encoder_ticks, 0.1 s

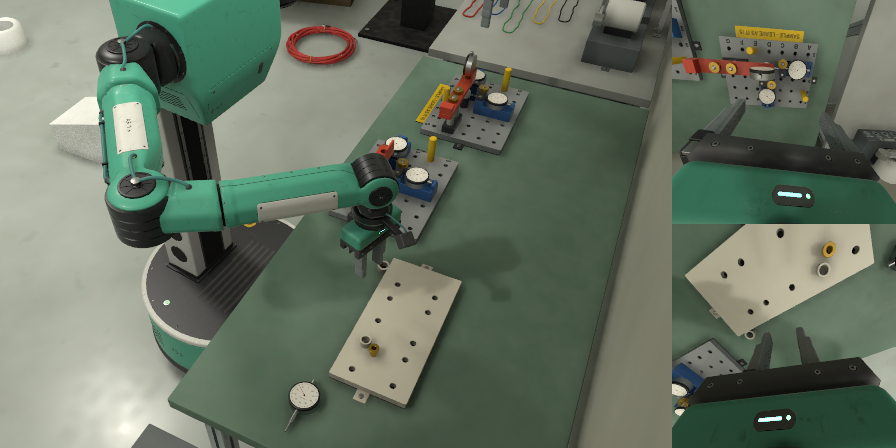R joints 89 45 -90 91 -90 90 59, 642 -263 121, -1 0 -100, -21 -98 0, 36. L joints 104 71 -87 93 96 -106 23, 551 502 272, 0 0 -100, 0 100 0, 110. Torso joints 599. Base. Camera 1019 -975 1028, -38 60 -71, 85 53 0
3060,2559,1029,3084,1019,3067,2714,36,3233,2858,1063,3111,3136,837,2312,110,599,0,0,2048

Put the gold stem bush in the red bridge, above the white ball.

3047,2565,1028,3005,1007,3056,2680,36,3233,2858,1063,3110,3136,838,2312,110,599,0,0,2048
